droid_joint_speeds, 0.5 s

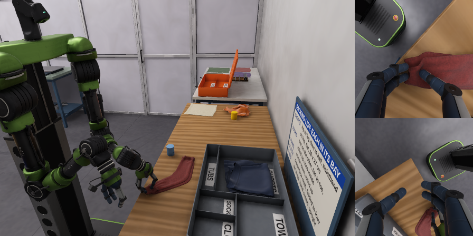R joints -4 -6 139 -18 -95 -160, 421 -234 192, 0 0 -100, -91 42 0, 30, tips 0 -24 145, 12 23 147, -12 23 146. L joints -39 -2 102 -42 -89 -106, 434 36 18, 5 4 -100, 79 61 6, 21, tips 0 19 146, 12 -19 146, -12 -18 147. Torso joints 648. Base. Camera 839 -819 849, -23 88 -42, 97 24 -5

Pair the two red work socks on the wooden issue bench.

[0.00, 0.00, 0.00, 0.00, 0.00, 0.00, 0.76, 0.000, 0.000, 0.000, 0.000, 0.000, 0.000, 0.000, 0.000, 0.000, 0.01, 0.00, -0.01, -0.03, 0.02, 0.00, 0.96, 0.000, -0.013, 0.000, 0.000, 0.011, 0.000, 0.000, 0.016, 0.000, 0.000, 0.000, 0.000, 0.000]
